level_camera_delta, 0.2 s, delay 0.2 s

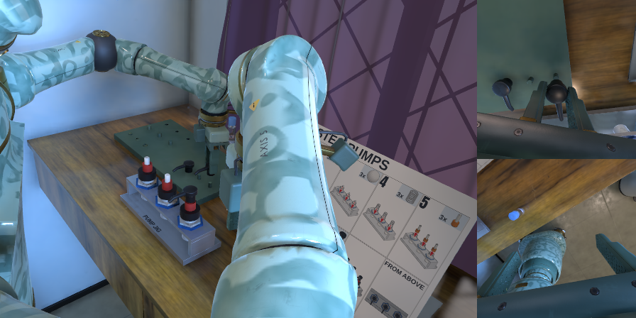R 46 331 359, 0 100 0, 39 0 -92, 110. L -26 529 878, 0 100 -1, 34 -1 -94, 28. Base. Camera 614, 4 50 87, 100 -8 0

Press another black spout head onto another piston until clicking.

R500500500 L484433476500500500472 B500500500
